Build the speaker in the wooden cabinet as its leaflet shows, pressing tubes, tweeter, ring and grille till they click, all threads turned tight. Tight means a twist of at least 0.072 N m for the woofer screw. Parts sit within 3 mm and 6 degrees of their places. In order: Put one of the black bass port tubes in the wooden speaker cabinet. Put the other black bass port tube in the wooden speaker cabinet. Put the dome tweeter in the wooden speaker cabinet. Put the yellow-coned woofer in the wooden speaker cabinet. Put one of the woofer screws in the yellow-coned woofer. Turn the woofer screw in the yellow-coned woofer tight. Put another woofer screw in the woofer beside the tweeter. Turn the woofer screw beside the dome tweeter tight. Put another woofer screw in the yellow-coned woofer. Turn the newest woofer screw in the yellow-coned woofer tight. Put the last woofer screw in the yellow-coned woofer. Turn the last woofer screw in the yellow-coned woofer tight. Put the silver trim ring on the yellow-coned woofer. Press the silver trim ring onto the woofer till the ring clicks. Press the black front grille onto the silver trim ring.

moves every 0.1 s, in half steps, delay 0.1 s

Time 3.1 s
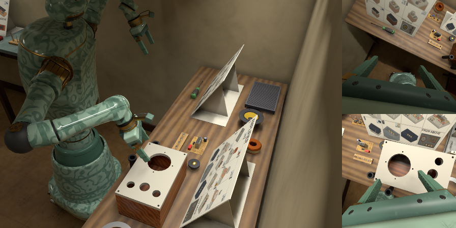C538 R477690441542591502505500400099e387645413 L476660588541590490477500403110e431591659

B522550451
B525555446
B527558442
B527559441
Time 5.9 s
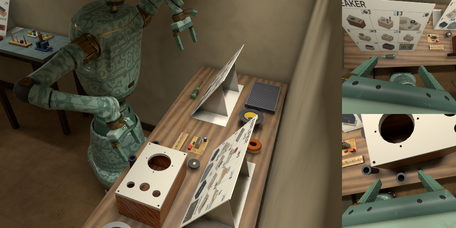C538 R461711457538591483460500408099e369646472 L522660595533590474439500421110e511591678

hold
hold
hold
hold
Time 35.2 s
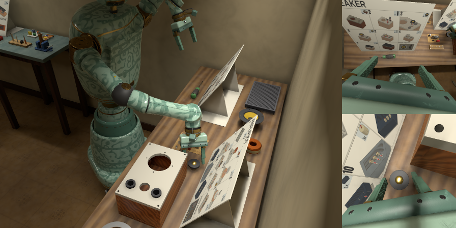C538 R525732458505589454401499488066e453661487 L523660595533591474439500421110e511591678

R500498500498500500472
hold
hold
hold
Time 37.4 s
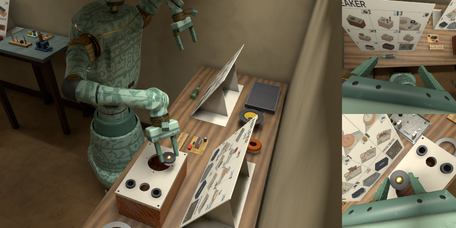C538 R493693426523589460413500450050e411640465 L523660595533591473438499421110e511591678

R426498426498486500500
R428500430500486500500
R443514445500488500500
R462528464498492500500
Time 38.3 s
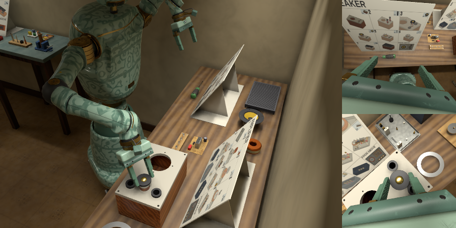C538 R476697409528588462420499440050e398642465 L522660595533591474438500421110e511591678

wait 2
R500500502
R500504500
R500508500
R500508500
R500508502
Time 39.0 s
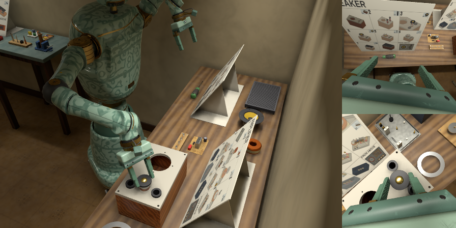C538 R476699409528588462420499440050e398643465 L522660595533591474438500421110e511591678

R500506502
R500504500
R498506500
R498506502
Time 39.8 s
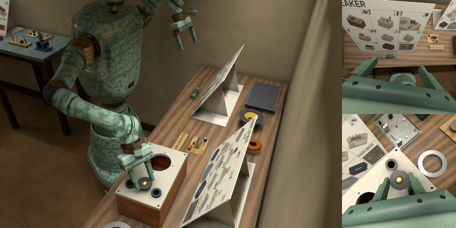C538 R476702409528588462420499440050e399644465 L523660595533591474438500421110e511591678

R500498500498500498500
hold
hold
R500506502
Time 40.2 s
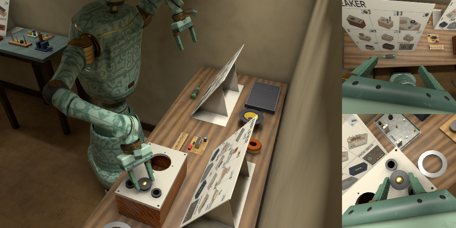C538 R476702409528588462420499440050e398644465 L522660595533591474438500421110e511591678

R500516502
R500518500
R500514500
R500512500
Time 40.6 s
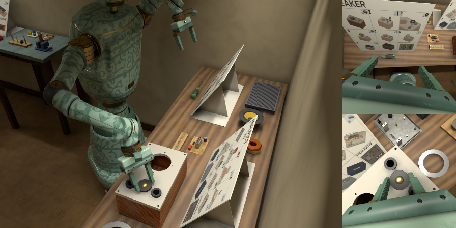C538 R476705409528588461420499440050e398645465 L522660595533591474438500421110e511591678

R498518502
R498524500
R498530500
hold
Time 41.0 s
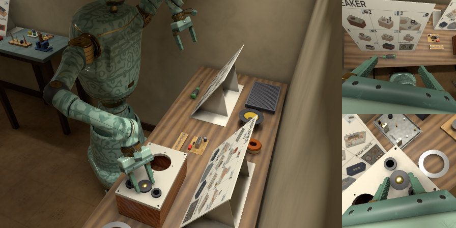C538 R476705409529587460420499440050e398646465 L522660595533590473438499421110e511591678

R500530500
hold
hold
R498516502506500502514
R498504502e502490500
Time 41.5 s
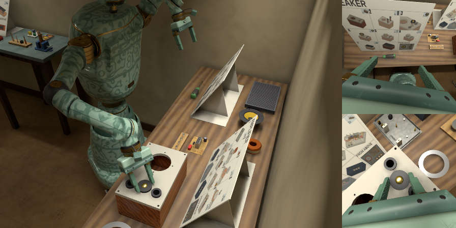C538 R476705409529587460420499440052e398646465 L522660595533590473438499421110e511591678

R494500498
R496494500
R500470506
R507446516502500500504
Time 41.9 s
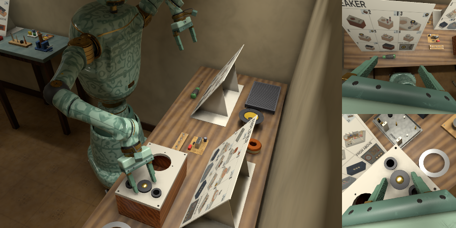C538 R476704409528588462420500440064e398643465 L522660595533591474439500421110e511591678

R526448547506504498500
R542462576512508495503
R549472591514510495500
R551474595514510495504
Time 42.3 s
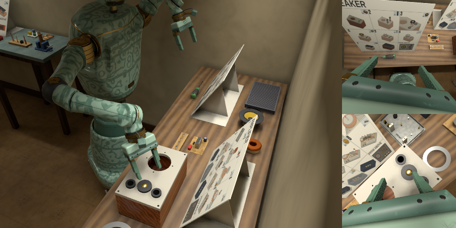C538 R483694421529589466418506443071e400641465 L522660595533591474439500421110e511591678

R551476595514510495500
R551476595516510495504
R551476593516510495500
R551476593514510495503e542486502
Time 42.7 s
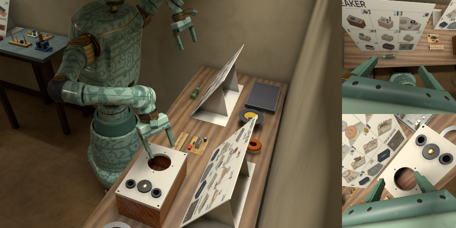C538 R494689442531591474414515451079e407639465 L522660595533591474439500421110e511591678

R551474593514510495500e544486504
R551474593516510495504e546490506
R551476595516510495500e550490509
R551476593514510495504e551492511
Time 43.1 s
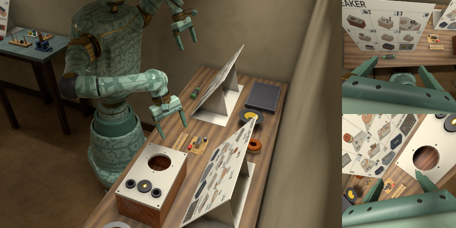C538 R506683462533592481411524461086e417636466 L522660595533591474439500421110e511591678

R551474593514508495500e555490515
R551474593514508495503
R549474593514510495500
R549476591514510495503
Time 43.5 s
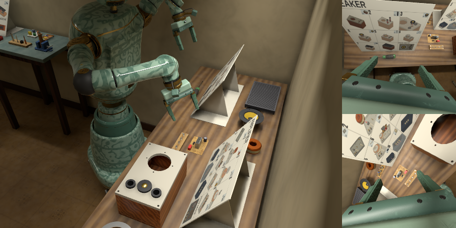C538 R518678483536593488410531470093e430634470 L522660595533590474439500421110e511591678

R544478578512508495500
R533484560510506495500
R516490533
R505496510
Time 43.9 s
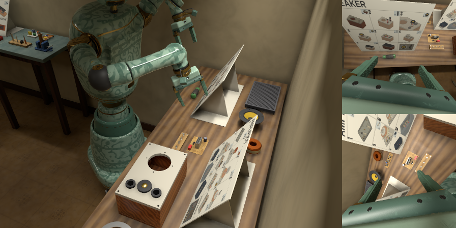C538 R526674498539592494409536478096e439634474 L523660595533591474439500421110e511591678

hold
hold
B500500499
B500501492
B501501478
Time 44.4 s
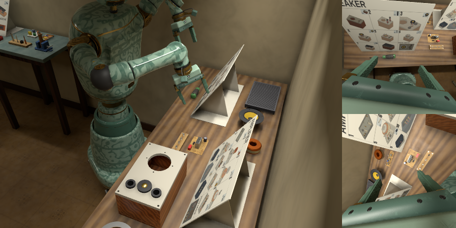C538 R526674498539592494410537478096e438634474 L522660594533591473438500421110e512591677

B502502463
R498500498502500500500 B502503451
B502503441
B502503433
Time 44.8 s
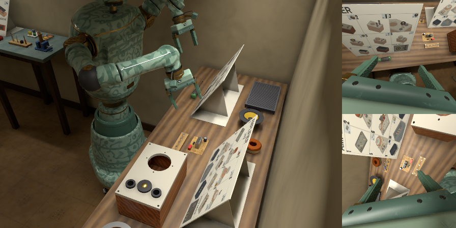C538 R513674485538592490408537490096e420634472 L521660581530591469429499430110e523591663

B502503430
B503503431
B503503435
B502503443
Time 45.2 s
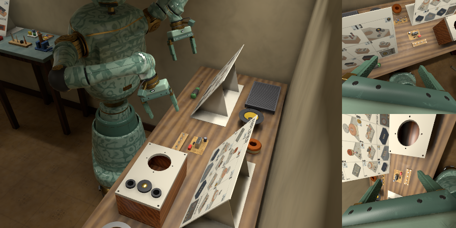C538 R487674467535592482408537510096e394634474 L515660559523591464416500446110e533591639

B501502454
B501502468
B501501483
hold
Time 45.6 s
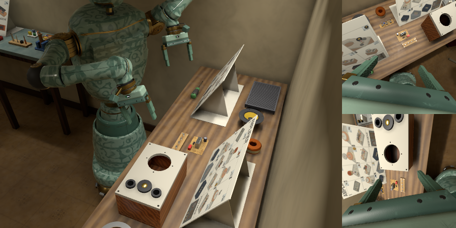C538 R470674460533592478410537521096e381634477 L509660547518591462410500457110e537591627

hold
hold
hold
L502498502500498500500
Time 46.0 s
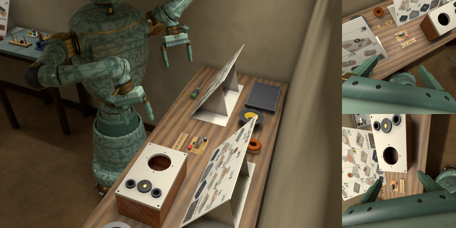C538 R470674459532592478410537521096e381634477 L509660547518591461410500457110e537591627

L510496503498496500500
L520492505498492500500
L528488507496486502500e497498524
L536484510494482502500e496498534
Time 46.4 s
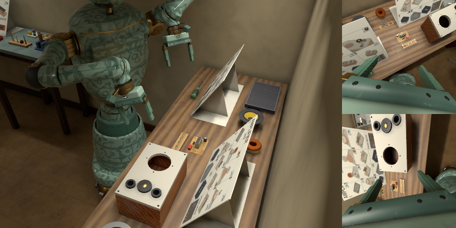C538 R470674459532592478410537521096e381634477 L513659548519590461412499453110e537591630

L543480514494480502500e498502540
L551478519492476504500e497506548
L557478523490472505500e497510554
L561476529488470507500e497516558
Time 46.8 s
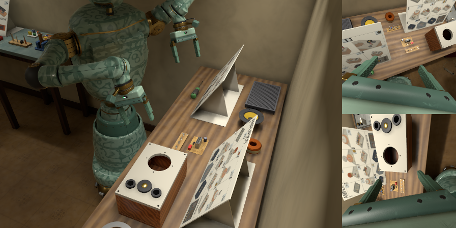C538 R470674459532592478410537521096e381634477 L523655551523588459421493439110e537593640

L562476533487466509500e497518562
L564478535485464511500e497524562
L564482537485464515500e499534564
L560488541483466519500e499544562
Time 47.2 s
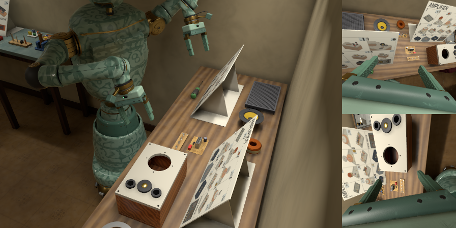C538 R470674459532592478410537521096e381634477 L536651558526586456440479423110e536599654

L554494541481466521500e499550560
L548500537481468525500e503558552
L540508530483470527500e506562546
L533516522482474531500e510570535
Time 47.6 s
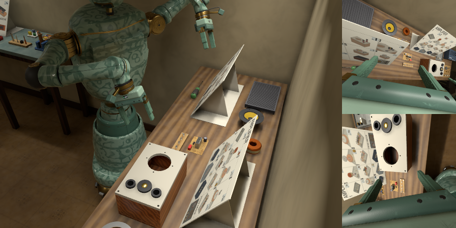C538 R470674459532592478410537521096e381634477 L547650566521584450465458416110e537612666

L523522511482478533500e515578523
L512526499482482535500e518578509
L499530486484488535500e520576497
L488530471488494533500e527574479
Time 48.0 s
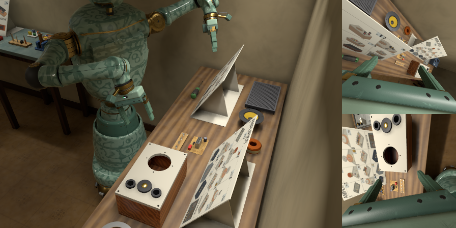C538 R470674459532592478410537521096e381634477 L551655566508580441491441420110e541630669

L476526459490500532500
L465524448492504530500e533564452
L453518439497508528500e533550440
L445512435499512524500e532530428
